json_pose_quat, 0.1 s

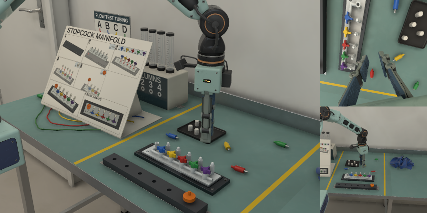R 513 -261 88, -1 0 -100, 89 45 -1, 29. Base. Camera -179 -740 520, 67 62 -40, 68 -73 -1
{"arm": {"position": [0.513, -0.261, 0.088], "rotation": [0.002, -0.522, -0.853, 0.002], "gripper": 0.029}, "base": [0.000, 0.000, 0.000]}

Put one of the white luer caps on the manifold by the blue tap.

{"arm": {"position": [0.545, -0.238, 0.087], "rotation": [0.001, -0.324, -0.946, 0.001], "gripper": 0.026}}
